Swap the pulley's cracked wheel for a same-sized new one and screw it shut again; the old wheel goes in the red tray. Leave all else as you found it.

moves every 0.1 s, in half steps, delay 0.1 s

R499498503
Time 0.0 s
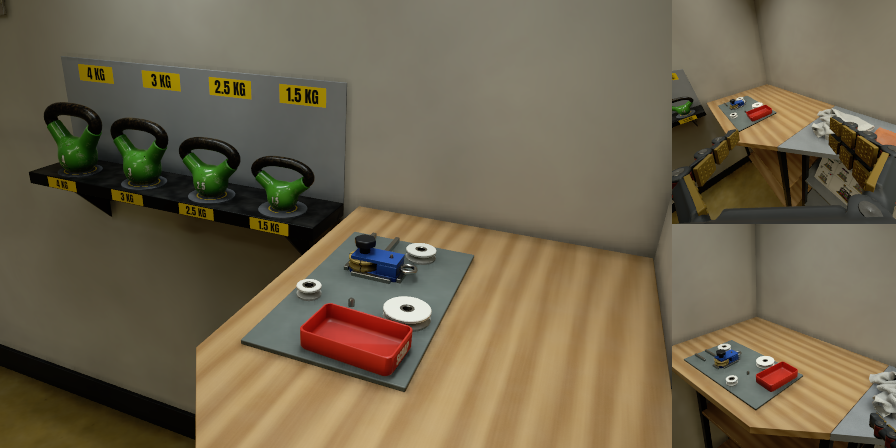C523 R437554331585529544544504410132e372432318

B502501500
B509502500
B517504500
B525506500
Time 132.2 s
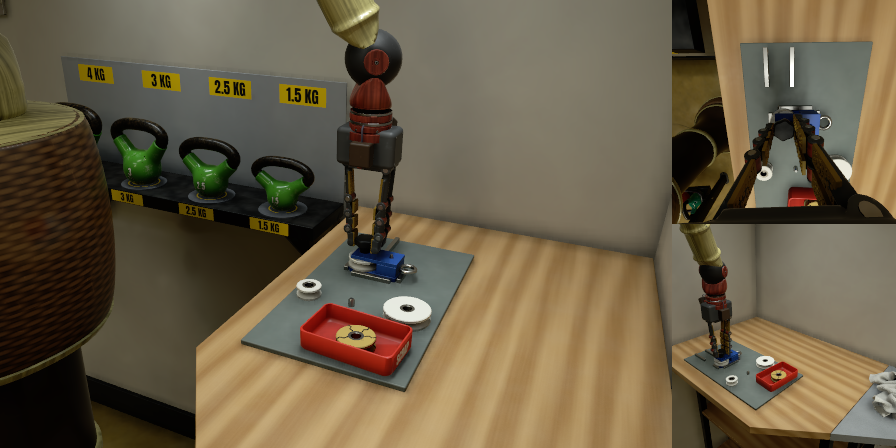C523 R520594466501600500584500445031e459438461

R498498501500612500500
R497500499500606500500
R496498500500570500500
R496498500
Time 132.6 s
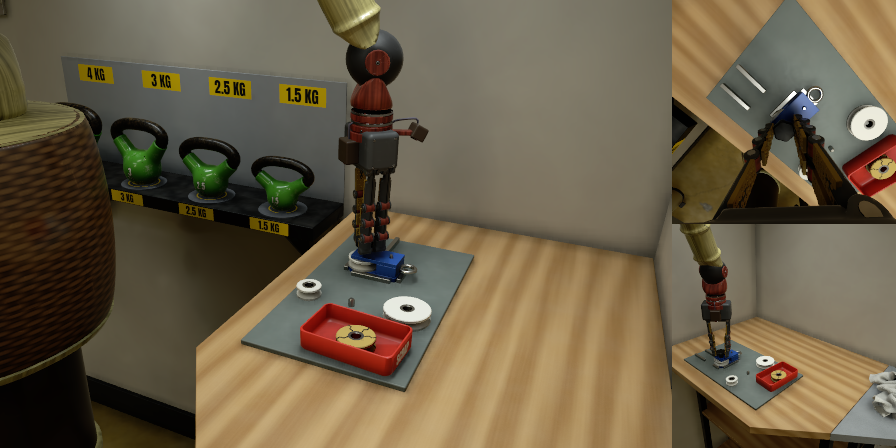C523 R520594466500600500531500405032e459439461

hold
hold
R496498500500504500529
hold
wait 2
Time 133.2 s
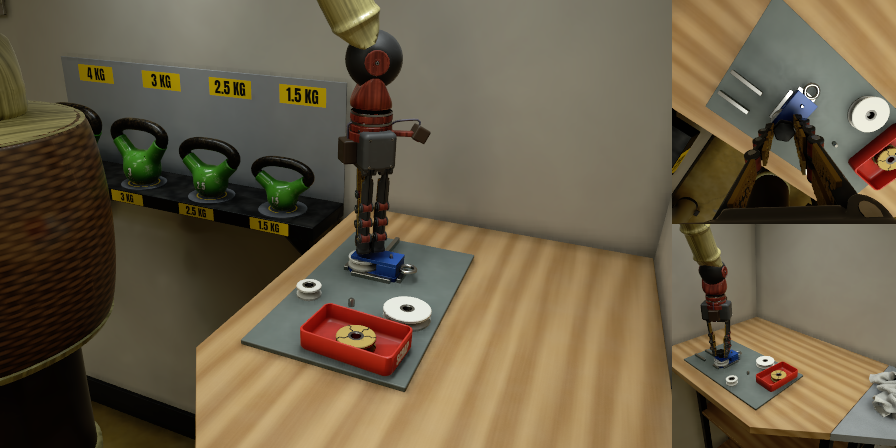C523 R520594466501600500529500404031e459439461

hold
hold
hold
hold
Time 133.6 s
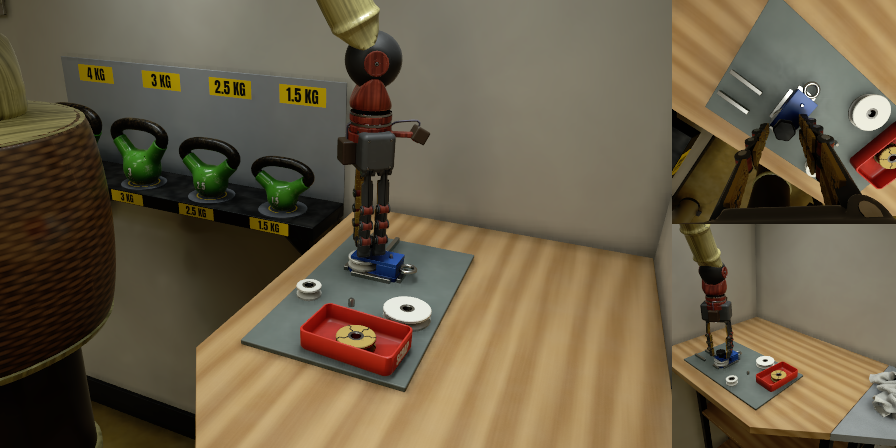C523 R520594466500600500528500404058e459439461

hold
hold
R497480499500500500540
R497450499501500497540
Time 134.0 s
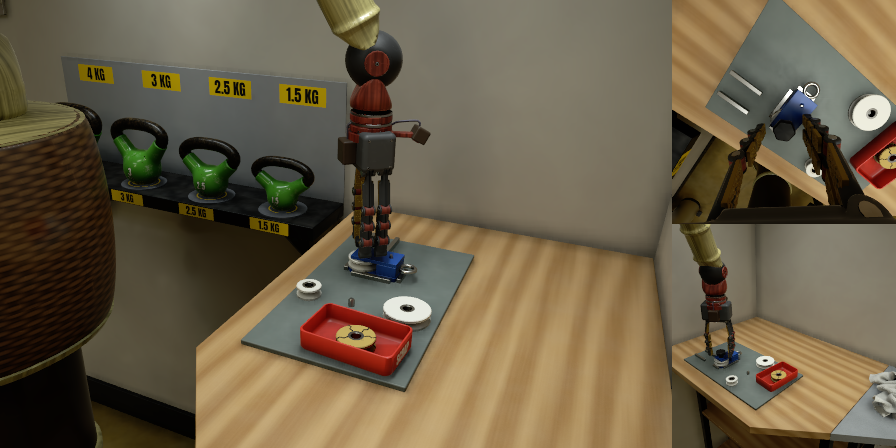C523 R520593466500600500528500404060e459438461

R494440496505496491540
R488454492512488480540
R485472489516484474540
R486480486517484472540
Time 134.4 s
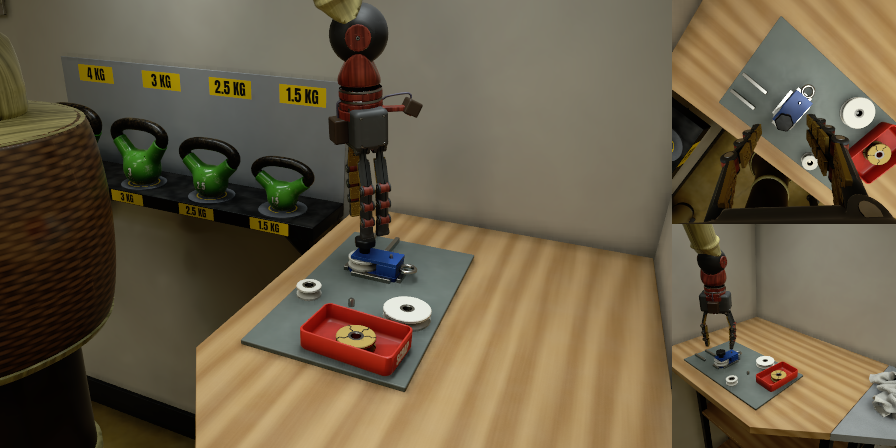C523 R518584465513599508535503406081e450428457

R486484486517484472540
R486484486517484474540
R487484488517484472533
R487482488516484470500
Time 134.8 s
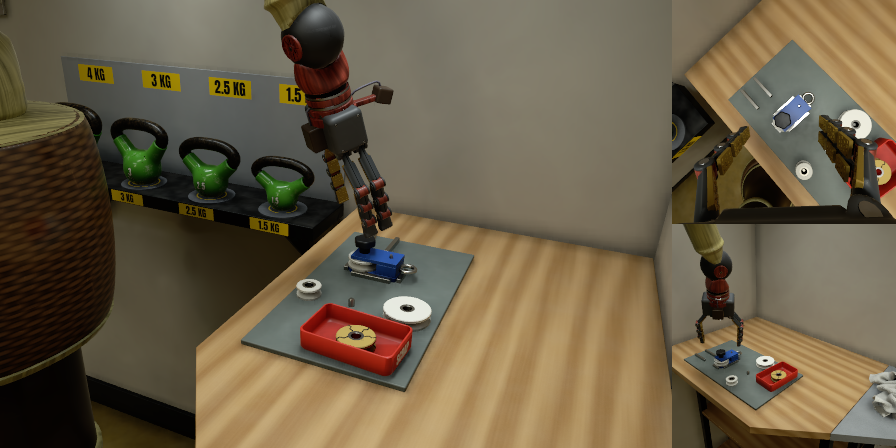C523 R516581462530593522547506412116e436430451

R484482487519484471500
R484482487519484471500
R486484486518484469500
R486482486518484469500e464532475
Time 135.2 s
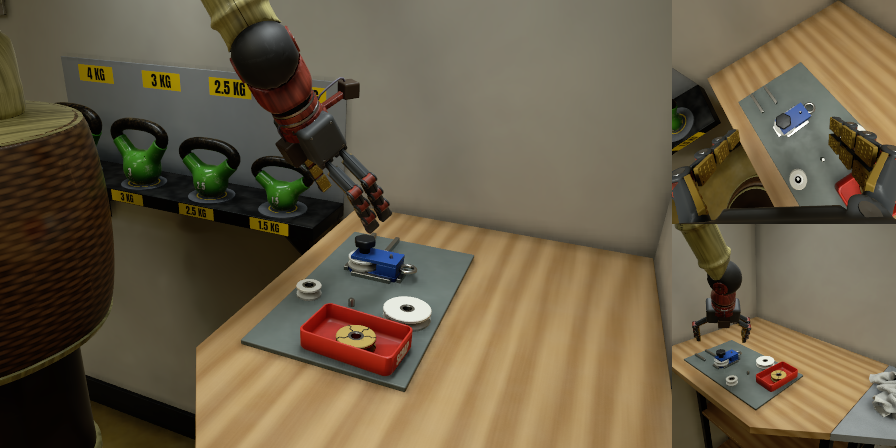C523 R513578459545580539559506419132e420439445

R486482486518482469500e492518469
R486484486516484470500e504518466
R486484486515486473500e508518467
R486484491513488478500e512518470
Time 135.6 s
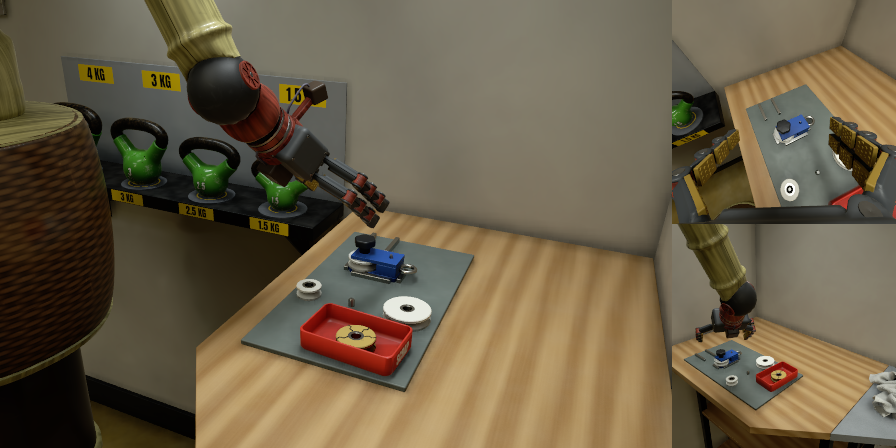C523 R510575456555564554569501427132e419442438

R489488494511490485500e516512474
R492494497506496493500
R497496499
Re516496491
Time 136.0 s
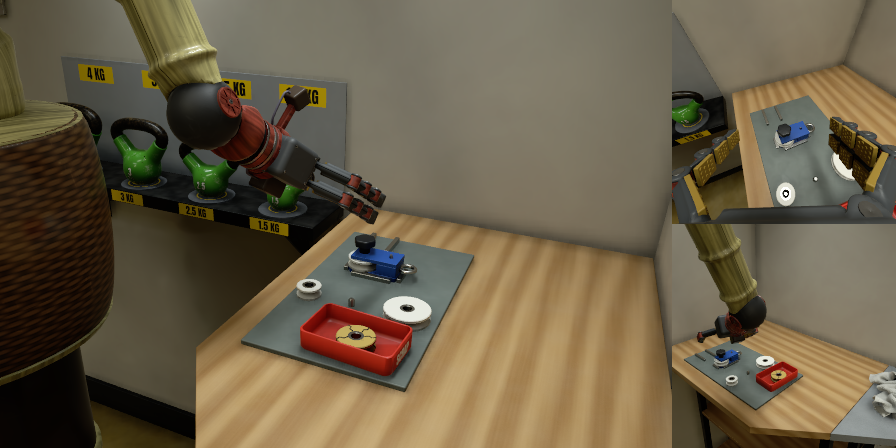C523 R509574455557557559572500430132e420444435

hold
hold
hold
hold
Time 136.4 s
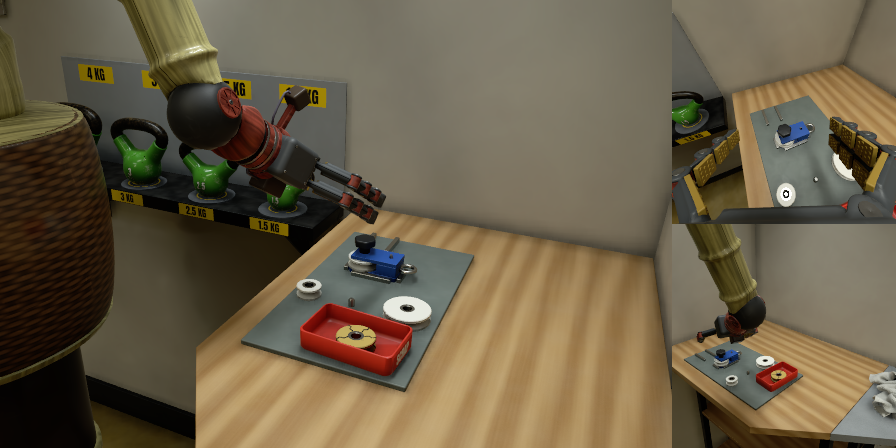C523 R509574455557557559572500430132e421443435

hold
hold
hold
hold
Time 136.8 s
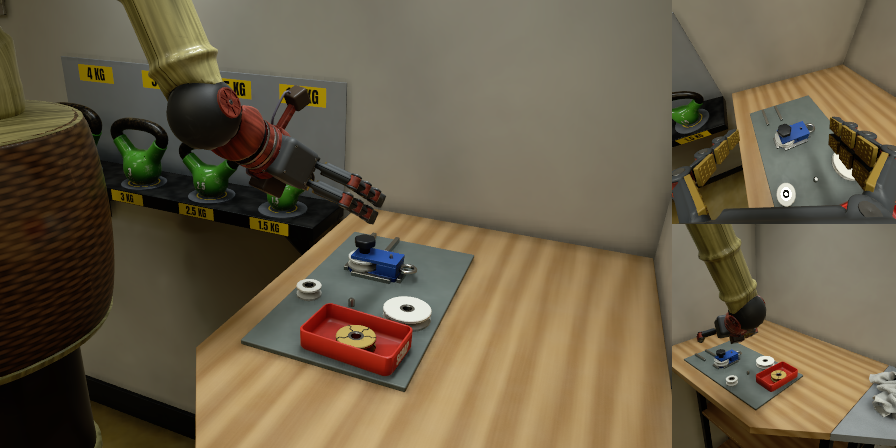C523 R509574455557557559572500430132e421443435

hold
hold
hold
hold
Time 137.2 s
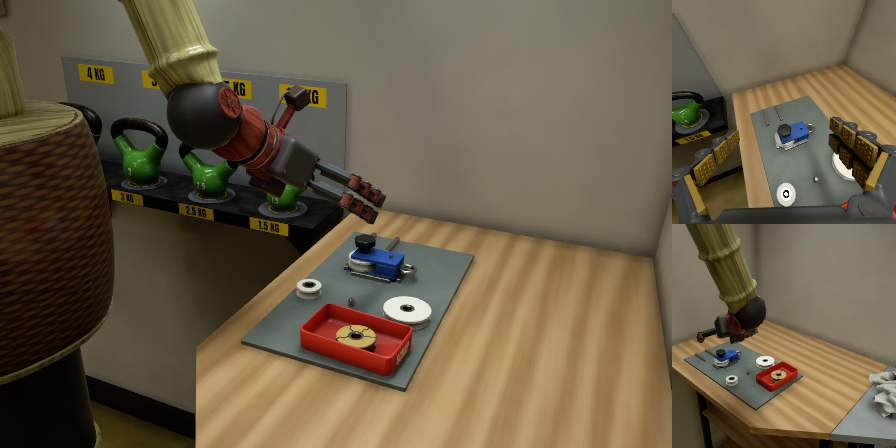C523 R509574455557557559572500430132e421443435

done
